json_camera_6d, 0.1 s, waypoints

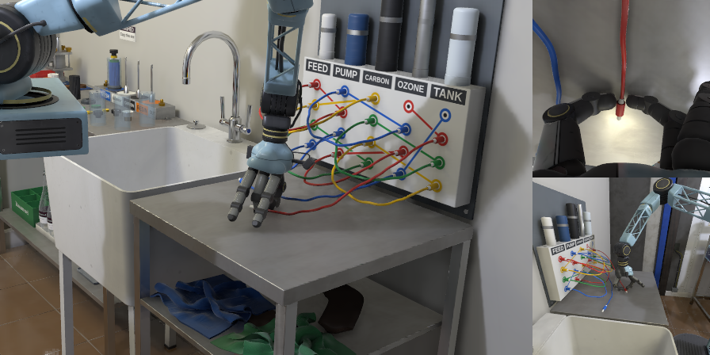R -1 82 1672, -11 96 25, -40 19 -90, 14, tips 0 -20 157, 30 124 157, 0 18 160, -30 125 157. Base. Camera 1436, 5 -95 -30
{"arm": {"position": [-0.001, 0.082, 1.672], "rotation": [0.910, 0.202, -0.361, -0.397, 0.186, -0.898], "gripper": 0.014, "thumb": [0.000, -0.020, 0.157], "index": [0.030, 0.124, 0.157], "middle": [0.000, 0.018, 0.160], "ring": [-0.030, 0.125, 0.157]}, "base": [0.000, 0.000, 0.000]}

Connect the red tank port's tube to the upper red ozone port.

{"arm": {"position": [-0.001, 0.082, 1.672], "rotation": [0.910, 0.202, -0.361, -0.398, 0.183, -0.899], "gripper": 0.004, "thumb": [0.000, -0.015, 0.158], "index": [0.030, 0.124, 0.156], "middle": [0.000, 0.012, 0.160], "ring": [-0.030, 0.124, 0.157]}, "base": [0.000, 0.000, 0.001]}
